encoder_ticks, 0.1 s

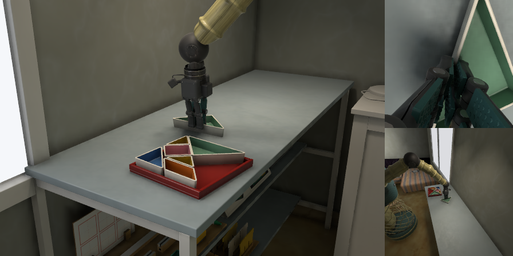R joints 126 15 10 89 -35 -42 23, 831 -301 34, 0 -10 -99, -4 -99 10, 4. Torso joints 613. Base. Camera 266 721 436, 47 -82 -34, -87 -50 0
3480,2216,2164,3059,1652,1568,2312,4,613,0,0,2048

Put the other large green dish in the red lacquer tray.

3485,2218,2166,3060,1649,1563,2313,0,613,0,0,2048
